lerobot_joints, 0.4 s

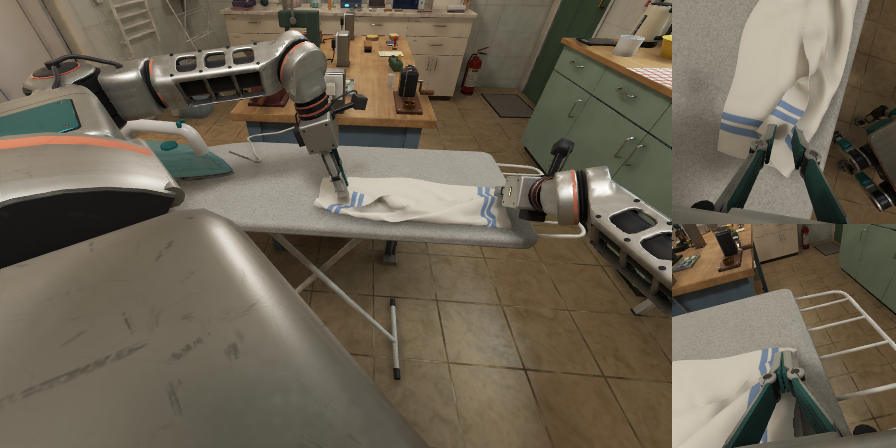R joints 83 -14 -84 43 -135 41 14, 781 231 907, 61 55 -58, 67 -74 0, 0. L joints 105 88 -95 117 -112 92 -39, 482 469 933, 24 -18 -96, -64 -77 -1, 25. Torso joints 239. Camera 124 63 1328, 46 55 -69, 77 -64 0
{"right_j1.pos": 83.2, "right_j2.pos": -13.5, "right_j3.pos": -83.8, "right_j4.pos": 42.6, "right_j5.pos": -135.0, "right_j6.pos": 40.6, "right_j7.pos": 14.2, "right_grip.pos": 0, "left_j1.pos": 105.4, "left_j2.pos": 88.2, "left_j3.pos": -94.9, "left_j4.pos": 117.3, "left_j5.pos": -112.4, "left_j6.pos": 92.3, "left_j7.pos": -38.7, "left_grip.pos": 18, "t1.pos": 238.6}

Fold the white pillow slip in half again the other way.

{"right_j1.pos": 82.3, "right_j2.pos": -14.4, "right_j3.pos": -83.7, "right_j4.pos": 40.6, "right_j5.pos": -134.7, "right_j6.pos": 39.3, "right_j7.pos": 13.5, "right_grip.pos": 0, "left_j1.pos": 102.3, "left_j2.pos": 87.4, "left_j3.pos": -96.5, "left_j4.pos": 116.2, "left_j5.pos": -112.4, "left_j6.pos": 88.9, "left_j7.pos": -41.0, "left_grip.pos": 18, "t1.pos": 238.6}
